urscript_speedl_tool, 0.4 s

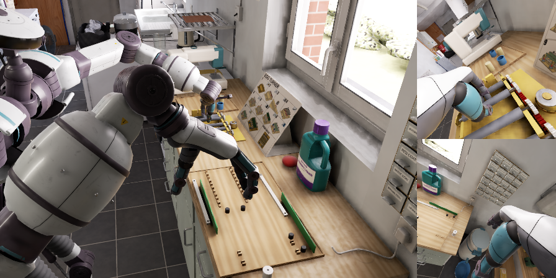R 11 443 540, 0 100 0, 100 0 4, 119, tips 21 -14 152, 30 130 154, 6 130 155. L 2 865 1640, -3 100 9, 25 9 -96, 13, tips 22 -41 153, 30 -75 155, 6 -76 154. Base. Camera 922, 0 52 85, 100 -1 0

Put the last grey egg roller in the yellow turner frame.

speedl(in_tool([0.000, 0.000, 0.000, 0.00, 0.00, 0.00]), a=5) # right
rq_move(0) # right
set_thumb([0.000, 0.000, 0.000]) # right
set_index([0.000, 0.000, 0.000]) # right
set_middle([0.000, 0.000, 0.000]) # right
speedl(in_tool([0.000, 0.004, 0.021, 0.00, 0.00, 0.00]), a=5) # left
rq_move(255) # left
set_thumb([0.000, 0.000, 0.000]) # left
set_index([0.000, 0.000, 0.000]) # left
set_middle([0.000, 0.000, 0.000]) # left
set_base([0.000, 0.000, 0.000])
